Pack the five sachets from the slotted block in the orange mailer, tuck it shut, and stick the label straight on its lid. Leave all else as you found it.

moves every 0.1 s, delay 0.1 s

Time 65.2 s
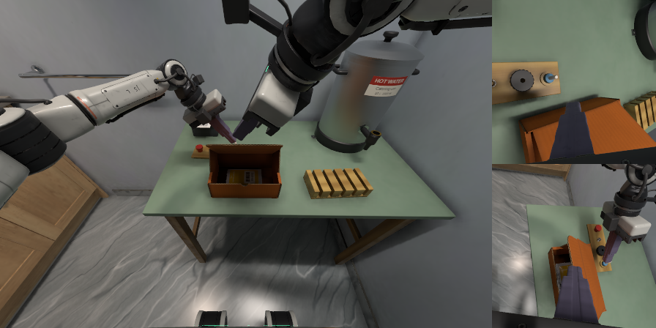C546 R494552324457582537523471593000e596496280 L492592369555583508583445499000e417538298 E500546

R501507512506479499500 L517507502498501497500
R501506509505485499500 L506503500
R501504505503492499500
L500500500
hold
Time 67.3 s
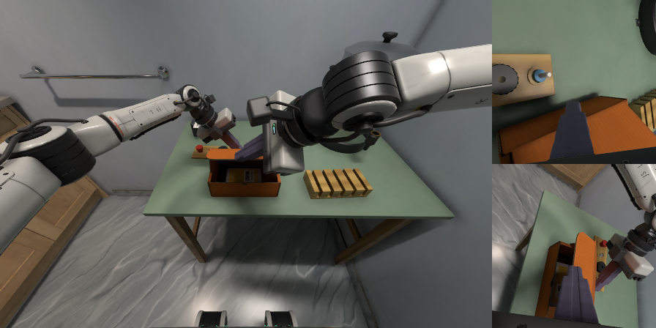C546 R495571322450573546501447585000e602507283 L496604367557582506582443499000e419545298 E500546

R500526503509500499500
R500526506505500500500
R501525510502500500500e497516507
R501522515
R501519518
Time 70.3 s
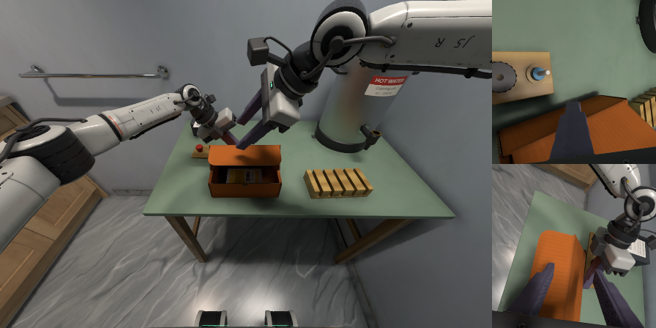C546 R495563336450581531500464593064e597506285 L496604366557582506582443500000e419545298 E500546

R500520497
R500518500498499500500e499505503
R500517501497499500500
R500518501495500500500
R500518503494500500500
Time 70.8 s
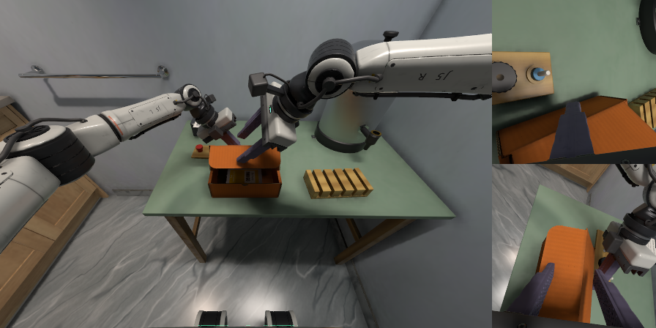C546 R495573335450581530500465594064e598510286 L496604366557582506582443500000e419545298 E500546

R501517504494500500500
R501517505495500499500
R501517506495500499500
R501516507496500500500
R502516507 L500500500
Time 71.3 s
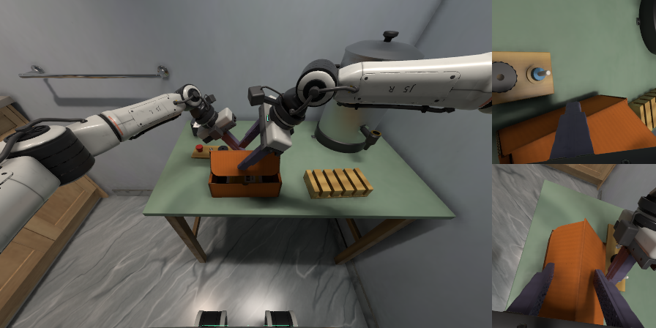C546 R495583337450584520500477597064e595517290 L496604366557582506582443500000e419545298 E500546

R503517504503501500500
R503517502506501500500
R502515499508500499500
R502515496507500499500
R501513495500500500500e500500500
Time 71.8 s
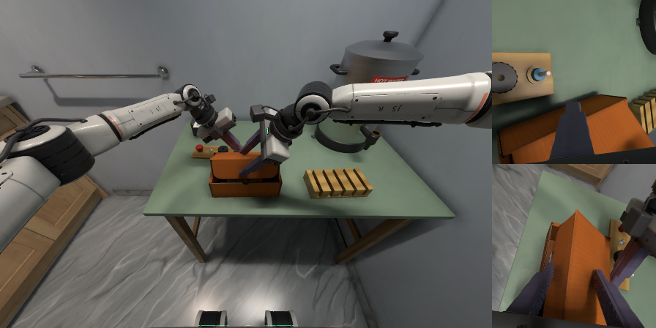C546 R496590338450583525500471596065e596519290 L496604367557582506582443500000e419545298 E500546

R500511495491500499500
R499508496486500499500
R498507496484501499500
R497506497484501500500
R497507496483500500500
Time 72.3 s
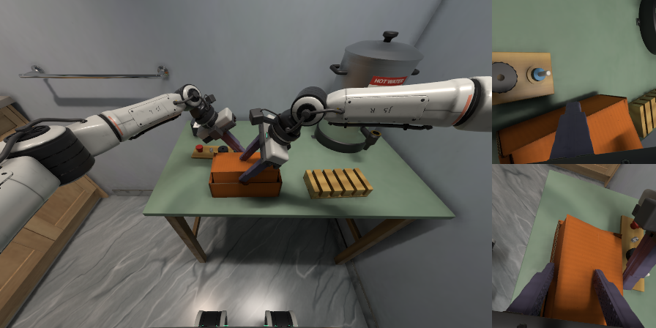C546 R496594336450586514500484599064e594521292 L496604366557582506582443500000e419545298 E500546

R498506496483499500500
R499506496484500500500
R499505497486500500500
R499504497489500500500
R499503498494500500500
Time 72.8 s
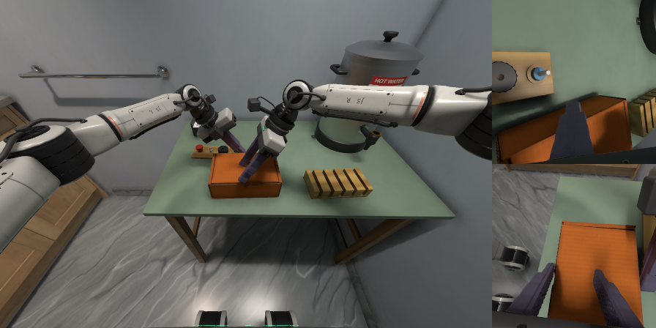C546 R495597334450586487500515599064e586529297 L496604366557582506582443500000e419545298 E500546

hold
R499502498
hold
hold
R500492499 L500493504
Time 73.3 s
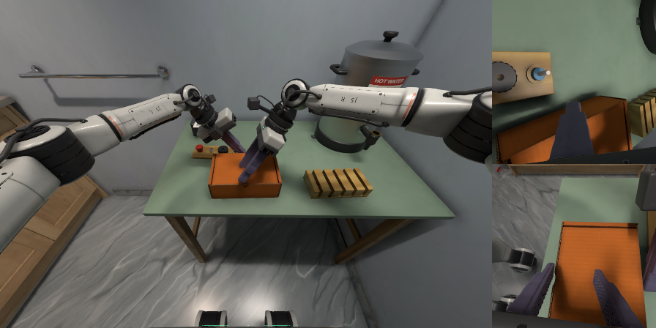C546 R495597334450585485500518598064e586530297 L496604366557582506582443500000e419545298 E500546

R501482499 L500485507
R508472500 L499479508500499499500
R516467500 L497478509501497498500
R525465501 L492479511502494496500
R531468500e519485489 L488483512504491493500
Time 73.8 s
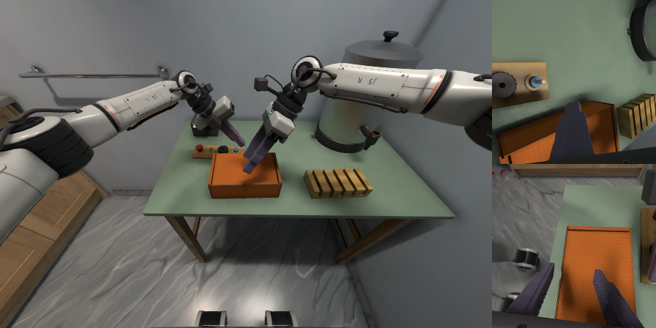C546 R502582334450585484500519598064e591523294 L494594371559580510580440503000e418541299 E500546

R530474500e517486489 L482492515505486489500
R525480500 L477499518506482485526
R514489500 L472502521508480483500e458519478
L470503522508480482500
L467505523508481481500
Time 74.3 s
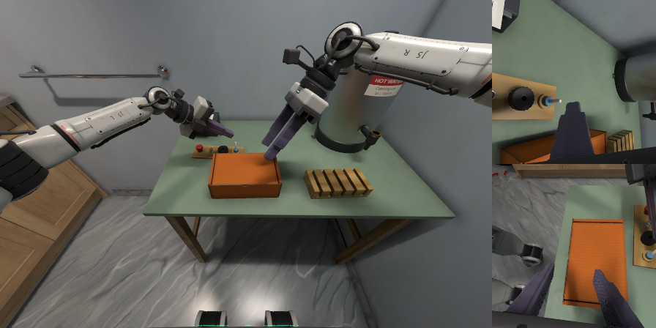C546 R512573334450585484500519598064e597519290 L483592380569562537561422516000e401547291 E500546

L465506525509481481500
L462506525509481481500
L460508524509481480500
L459511522509482481500
L461512518508484483500
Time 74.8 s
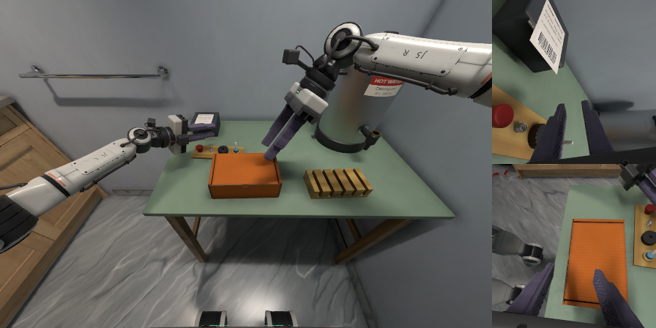C546 R512574334450585484500519598064e597519290 L463596393567527569522404517026e391565278 E500546

L468512514506487486500
L476511509504490489500
L487506505503494494500
L496502502
hold
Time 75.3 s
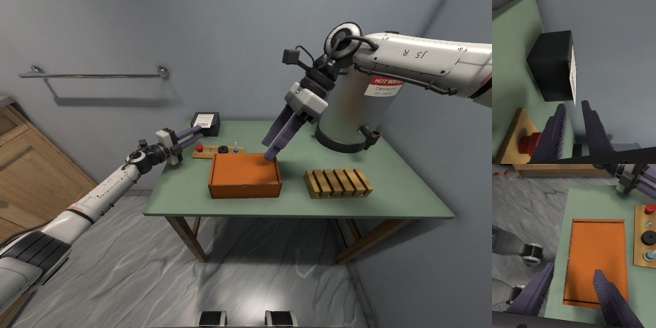C546 R512574334450585484500519598064e597519290 L449601398556509582500401510026e399584269 E500546

hold
hold
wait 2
L501499500
hold
hold
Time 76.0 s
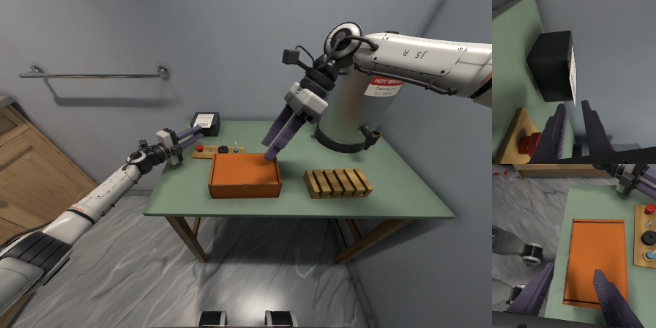C546 R512574334450585484500519598064e597519290 L449601398556509582500401510026e400584269 E500546

hold
L500501509
L500501518
L501501521
L501501519
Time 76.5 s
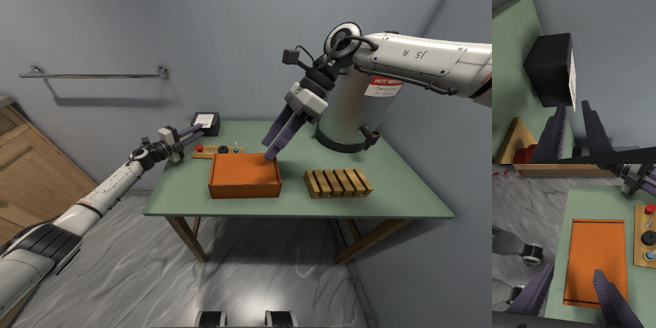C546 R512574334450585484500519598064e597519290 L450601405556508582500401510026e405583275 E500546

R500500500 L500501515
L500501510500499500474
L500500506
hold
L500500501
